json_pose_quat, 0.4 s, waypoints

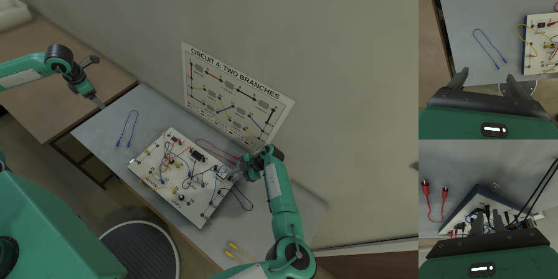R 626 -198 62, -45 41 -79, -66 -75 0, 22. L 467 424 255, 17 -5 -98, -25 -97 0, 90. Base. Camera 262 -276 898, 45 28 -84, 61 -79 6
{"right": {"position": [0.626, -0.198, 0.062], "rotation": [0.117, -0.885, 0.336, 0.301], "gripper": 0.022}, "left": {"position": [0.467, 0.424, 0.255], "rotation": [0.012, 0.988, -0.127, 0.088], "gripper": 0.090}, "base": [0.000, 0.000, 0.000]}

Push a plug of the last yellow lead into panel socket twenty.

{"right": {"position": [0.651, -0.220, 0.126], "rotation": [0.172, -0.912, 0.247, 0.279]}}
